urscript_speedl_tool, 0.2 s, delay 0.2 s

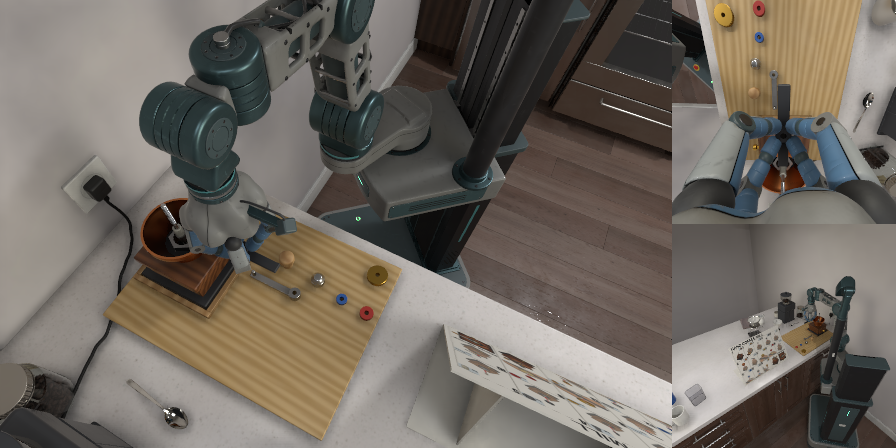R -143 584 299, 0 100 0, -95 0 -32, 16, tips 0 -18 157, 17 0 158, 0 18 157, -19 0 157. Base. Camera 1699, 0 87 50, 100 -1 0

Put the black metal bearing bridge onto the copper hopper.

speedl(in_tool([-0.141, 0.132, -0.062, 0.00, 0.00, 0.00]), a=5)
rq_move(253)
set_thumb([0.000, 0.000, 0.000])
set_index([0.000, 0.000, 0.000])
set_middle([0.000, 0.000, 0.000])
set_ring([0.000, 0.000, 0.000])
set_base([0.000, 0.000, 0.00])
